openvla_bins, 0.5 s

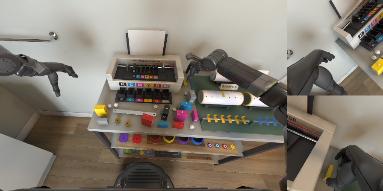R 269 -122 708, -20 58 79, 18 -77 62, 39, tips 15 9 125, 15 84 125, 6 43 74, -10 40 66, -21 39 60. L -341 -51 511, 0 62 78, -25 76 -60, 96, tips 15 12 123, 21 -106 124, 4 -106 125, -13 -107 122, -28 -104 102. Base. Head 0 50. Camera 563, 0 -62 -78

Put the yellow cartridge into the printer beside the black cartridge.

128 137 138 128 128 128 104 128 128 128 128 128 128 128 128 128 128 128 128 128 128 128 128 128 128 128 128 128 255 128 128 128 128 128 128 128 128 128 128 128 128 128 128 128 128 128 128 128 128
